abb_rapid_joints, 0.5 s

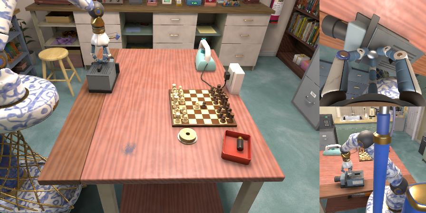R joints -69 32 -30 101 20 52 126, 379 341 122, -1 0 -100, -9 -100 0, 22, tips 0 -19 145, 16 10 145, -16 9 145. Torso joints 497. Base. Camera 696 -724 637, -1 79 -61, 100 2 2
MoveAbsJ [-69.1,32.2,-29.5,100.8,19.9,52.4,126.0], vmax, fine, tool0;
g_MoveTo 21.9;
Set_thumb [0.0,-19.5,145.2];
Set_index [16.4,9.7,145.2];
Set_middle [-15.7,9.5,145.4];
Set_torso [497.3];
Set_base [0.0,0.0,0.0];

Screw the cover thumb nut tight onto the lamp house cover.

MoveAbsJ [-71.0,33.0,-32.3,100.9,22.2,52.5,137.7], vmax, fine, tool0;
g_MoveTo 29.8;
Set_thumb [0.0,-24.3,145.4];
Set_index [20.2,11.8,145.4];
Set_middle [-19.8,11.7,145.6];
Set_base [0.1,0.2,0.0];
